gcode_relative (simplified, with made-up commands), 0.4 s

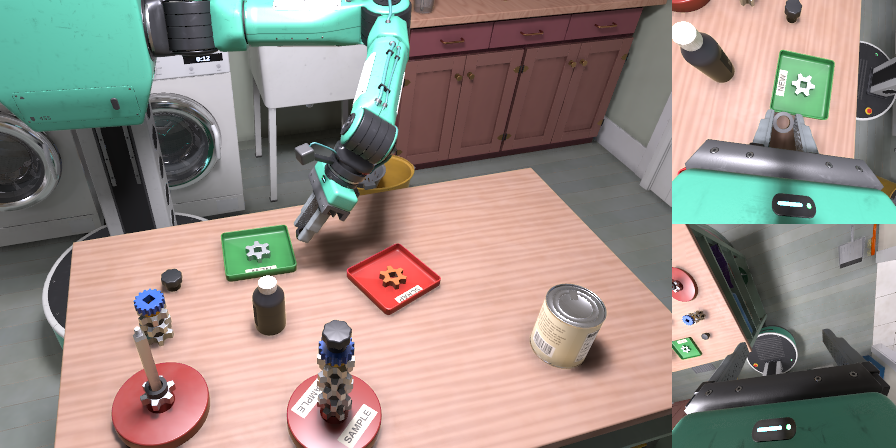R 636 -258 409, 0 0 -100, 0 -100 0, 110. L 502 417 82, 4 -53 -85, -100 -7 -1, 29. Base. Camera 1256 330 737, -75 14 -65, 17 98 2

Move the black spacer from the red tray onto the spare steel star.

T2 G91 G1 X-22.4 Y-45.2 Z5.7 A-0.1 B-0.1 C-0.4 S19.6
